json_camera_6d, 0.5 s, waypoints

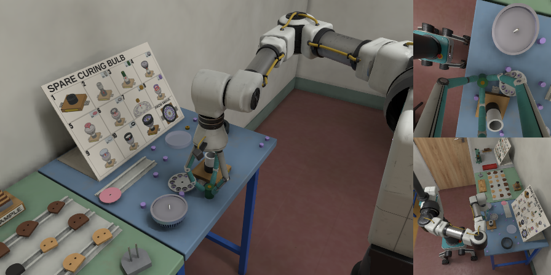R 8 133 873, -1 82 57, -63 -45 63, 25, tips 0 -17 200, 16 10 200, -18 10 199. Base. Camera 644, 0 -82 -57
{"arm": {"position": [0.008, 0.133, 0.873], "rotation": [-0.776, 0.356, -0.521, -0.631, -0.448, 0.633], "gripper": 0.025, "thumb": [0.000, -0.017, 0.200], "index": [0.016, 0.010, 0.200], "middle": [-0.018, 0.010, 0.199]}, "base": [0.000, 0.000, 0.000]}

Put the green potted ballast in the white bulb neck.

{"arm": {"position": [0.010, 0.087, 0.863], "rotation": [-0.566, 0.466, -0.680, -0.824, -0.328, 0.462], "gripper": 0.010, "thumb": [0.000, -0.015, 0.199], "index": [0.013, 0.007, 0.198], "middle": [-0.015, 0.008, 0.198]}, "base": [0.000, 0.000, 0.000]}
